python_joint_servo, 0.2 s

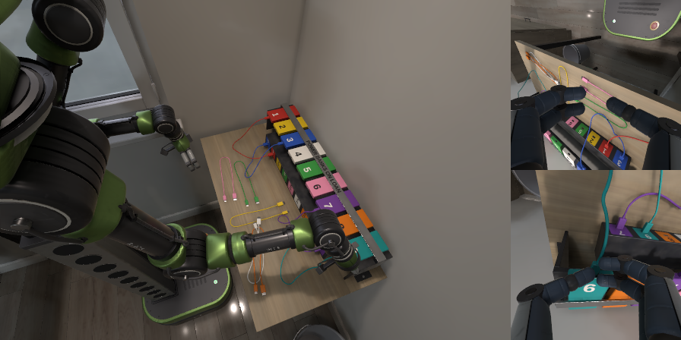R joints 11 7 97 -25 -71 -108, 587 -335 136, 33 16 -93, -28 96 7, 2, tips 0 -10 127, 12 12 131, -12 7 129. L joints -3 -46 135 -9 -78 -78, 227 158 117, 24 -53 -82, 0 84 -54, 25, tips 0 22 130, 12 -20 130, -12 -21 131. Torso joints 728. Base. Camera 254 -455 910, 20 54 -82, 94 -33 1
right.servo_j([0.196, 0.122, 1.688, -0.434, -1.241, -1.887])
right.gripper.move(0.002)
right.move_thumb(0.000, -0.010, 0.127)
right.move_index(0.012, 0.012, 0.131)
right.move_middle(-0.012, 0.007, 0.129)
left.servo_j([-0.054, -0.810, 2.353, -0.152, -1.363, -1.356])
left.gripper.move(0.025)
left.move_thumb(0.000, 0.022, 0.130)
left.move_index(0.012, -0.020, 0.130)
left.move_middle(-0.012, -0.021, 0.131)
torso.move(0.728)
base.move(0.000, 0.000, 0.000)

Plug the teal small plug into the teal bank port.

right.servo_j([0.193, 0.143, 1.661, -0.436, -1.226, -1.874])
right.gripper.move(0.000)
right.move_thumb(0.000, -0.009, 0.127)
right.move_index(0.012, 0.005, 0.129)
right.move_middle(-0.012, 0.008, 0.129)
left.servo_j([-0.054, -0.803, 2.350, -0.152, -1.369, -1.356])
left.move_index(0.012, -0.021, 0.130)
left.move_middle(-0.012, -0.021, 0.130)
